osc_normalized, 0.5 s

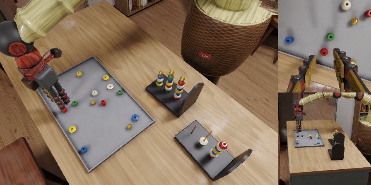R 785 -346 89, -1 0 -100, -9 100 1, 39. Base. Camera 920 93 668, -46 -31 -83, -55 84 0

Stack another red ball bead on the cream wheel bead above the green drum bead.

[0.005, -0.015, -0.045, 0.000, 0.000, 0.000, 0.41, 0.000, 0.000, 0.000]
